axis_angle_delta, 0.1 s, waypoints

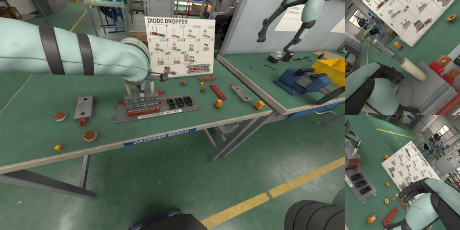R 467 -371 321, -1 0 -100, 98 21 -1, 53, tips 13 6 104, 20 72 105, 5 72 106. L 610 -43 93, 1 -1 -100, -100 -1 -1, 52, tips 11 -8 104, 20 -73 106, 5 -73 105. Base. Camera 235 -29 396, 60 -25 -76, -29 -95 9

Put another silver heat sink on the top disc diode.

right position: 0.0 0.0 0.0; rotation: 0.12 -0.30 -0.95 0.5; gripper: 5.4; thumb: 0.0 0.0 0.0; index: 0.0 -0.1 0.0; middle: 0.0 0.0 0.0
left position: 0.0 0.0 0.0; rotation: 0.70 0.36 -0.61 0.8; gripper: 5.8; thumb: 0.0 0.3 0.0; index: 0.0 -0.4 0.0; middle: 0.0 -0.3 0.0
base: 0.0 0.0 0.0
